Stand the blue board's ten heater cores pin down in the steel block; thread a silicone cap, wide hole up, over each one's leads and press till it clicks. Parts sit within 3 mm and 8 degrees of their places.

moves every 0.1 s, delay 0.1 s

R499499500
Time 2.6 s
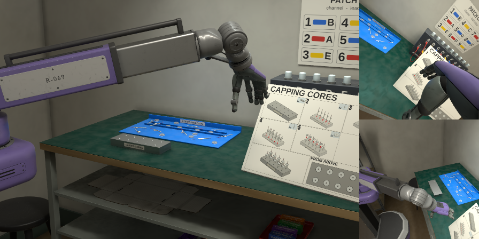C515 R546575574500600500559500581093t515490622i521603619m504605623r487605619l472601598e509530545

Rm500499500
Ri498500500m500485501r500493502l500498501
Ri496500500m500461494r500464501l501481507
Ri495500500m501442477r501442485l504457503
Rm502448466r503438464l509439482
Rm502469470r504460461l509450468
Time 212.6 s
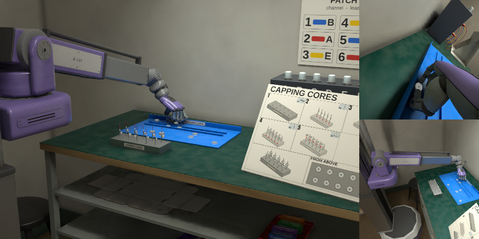C515 R494635729500600500588500453004t518530604i518563605m506536587r491531578l482532570e458578717

R500499499t500504499i500496499l502499496
R500497499m500498496r500499496l502499496
R500497499i501496499m500498496r500499496l502499496
R500497499t500504499i501496498m500498496r500499496
Rt500505498i501495498m500499496r500499496l501500497
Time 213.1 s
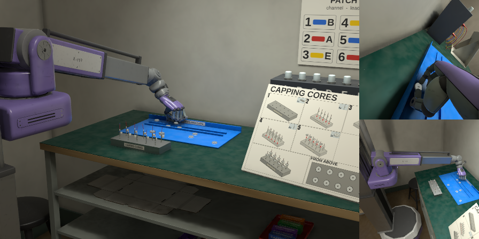C515 R494634729500600500588500453000t518532604i519561604m506533581r492530573l483530564e458578717

Rm501499496r500499496l501500497
Rm501499496r500499496
Rm500499496r500499496l500500497
Rm500499496r500499496
R500495499
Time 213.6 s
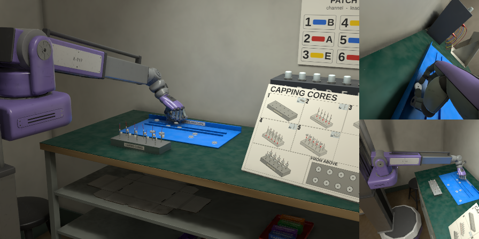C515 R494634729500600500588500453000t518533604i519561605m507532575r492528568l483530560e458577717

R500491498m500500497r500500496l500501498
R497489492500502499500
R494487484501504499500
R487485470501508498500m500501498r500501498l501500500
R481484456502512497500
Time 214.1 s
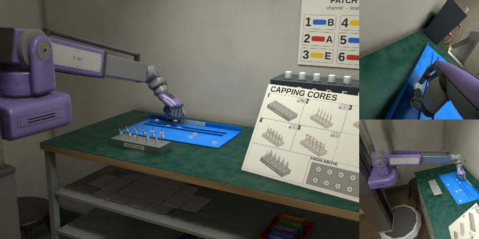C515 R493629725501600501586499449000t518533604i519561605m507531572r492528565l483531557e455573712

R477482445502516496500
R475480440502517496500
R473480438502518496500
R473480438502518496500
R473480437502518496500
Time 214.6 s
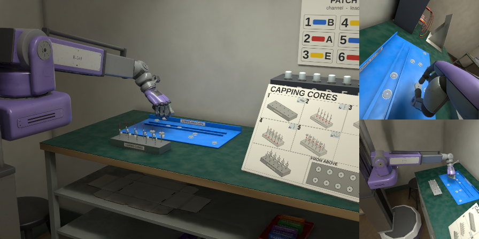C515 R479620695510599504567496426000t518533604i519561605m507532570r492529564l483531557e442565687

R473480438501518496500
R473480437501518496500
R475481441501517496500
R480485451501515497500
R485490464501511498500
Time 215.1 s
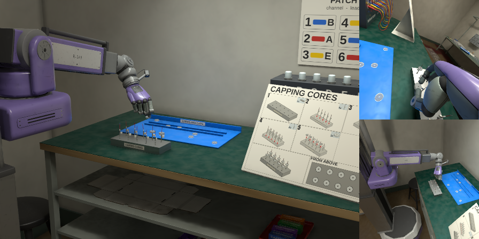C515 R465610664519598503541495409000t518533604i519561605m507532570r492529564l483531557e430557662

R493497480500506499500
R498503492
R501504498499501500500
hold
hold
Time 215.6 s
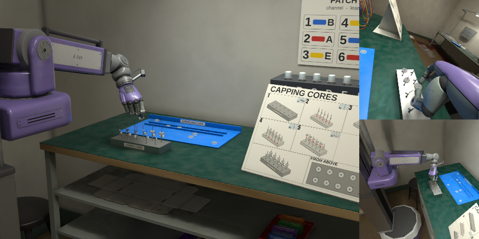C515 R463609657521598502533495406000t518533604i519561605m507532570r492529564l483531557e429557658

hold
R500501499
R500503500
R501505500501500499500
R501505500
R500505499
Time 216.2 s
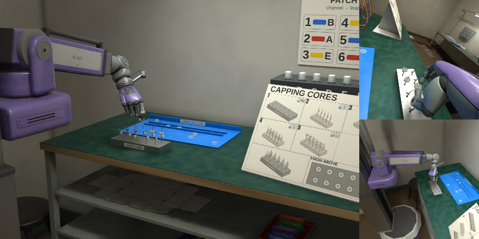C515 R463611657521598503533495406000t518533604i519561605m507532570r492529564l483531557e429559658

R500504499501500499500
R501504499
R501503500
R501503500
R501502499
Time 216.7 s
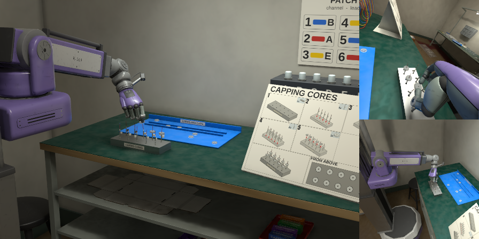C515 R463613657522597503533496406000t518533604i519561605m507532570r492529564l483531557e429560658

R501501499
R501500499
hold
hold
hold
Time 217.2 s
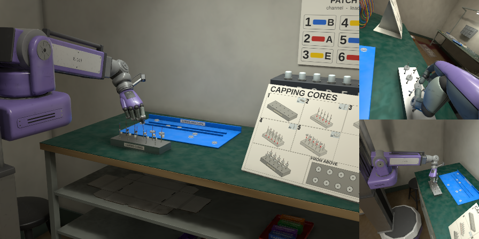C515 R463614657522597503533496406000t518533604i519561605m507532570r492529564l483531557e429561658

R501500499
hold
R500501499
R500502500
hold
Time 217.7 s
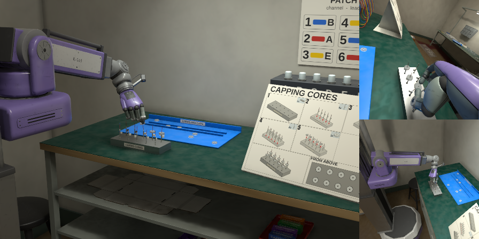C515 R463615657522597503533496406000t518533604i519561605m507532570r492529564l483531557e429561658

hold
hold
R502503499499500505500
R503508500498500510500
R504510501498500512500
R503510501498500511500
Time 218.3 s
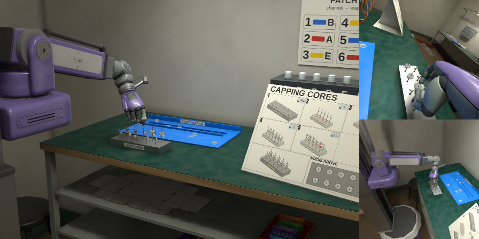C515 R464617657513599502534497406000t518533604i519561605m507532570r492529564l483531557e434563660

R502508499499500507500
R500506498
R500505498
R500505499
hold
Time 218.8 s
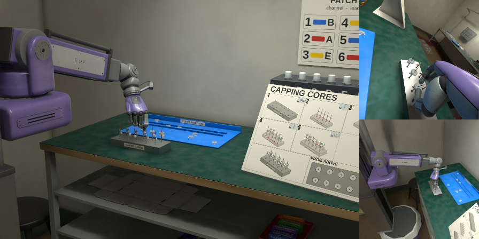C515 R464621657505600500534499406000t518533604i519562605m507532570r492529564l483531557e437565661

hold
R500500500
R500499500
hold
hold
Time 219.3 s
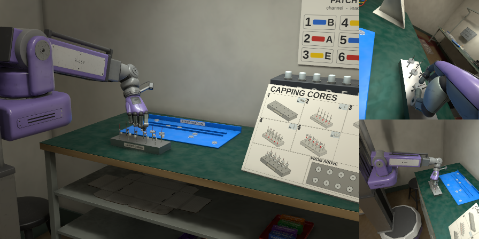C515 R464621657505600500534499406000t518533604i519562604m507532570r492529564l483531557e437565661

hold
Rt500503499i500495498
R500498500t500501499i500498499
Rt500499500i500501500r500499500
R501497499r500500501
R501495499t500498500i500502500r500500499
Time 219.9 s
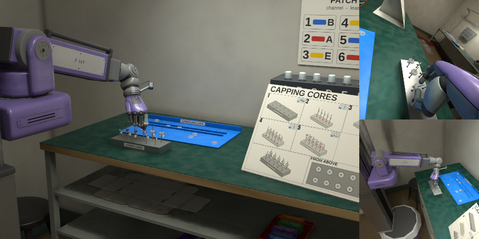C515 R464621657505600500534499406000t518533604i518562604m507532570r492529565l483531557e437564661

R500492499t500497500i500503501m500501505r500500503l500500503
R500484499t500494501i499506501m500502509r500500505l500500505
R500476500500499500500m500502509r499502509l499501510
R501473507499497500500t500497500m499503509l499500506
R502474517499495500500m499502508r499501505
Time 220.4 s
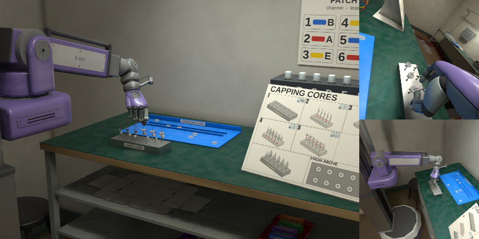C515 R464613658505600500535499406009t518527605i518568605m507534578r492529572l482531564e437557661

R504485532500490501500r499501503l500501502
R505499544500486501500m500501504r500501504l500501505
R505507553500483501500r500501503
R505510559500482501500m500501502l500501504
R505512560500481501500
